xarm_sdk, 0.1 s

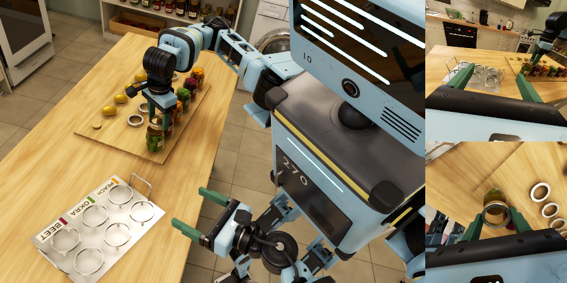R 308 -444 131, -1 1 -100, 20 -98 -1, 59. L 406 -83 203, 41 -89 -17, -91 -42 0, 92. Base. Camera 648 208 786, -48 -53 -70, -83 54 16
right.set_servo_cartesian([308.3, -443.6, 130.8, -179.4, 0.7, 11.7])
right.set_gripper_position(455)
left.set_servo_cartesian([406.0, -83.2, 203.2, 179.5, -80.2, -64.6])
left.set_gripper_position(711)
base.move(0.0, 0.0, 0.0)

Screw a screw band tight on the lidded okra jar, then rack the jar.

right.set_servo_cartesian([313.8, -442.0, 127.8, -179.4, 0.7, 11.7])
right.set_gripper_position(380)
left.set_servo_cartesian([406.2, -82.9, 203.2, 179.5, -80.2, -64.6])
base.move(0.0, -0.1, 0.0)
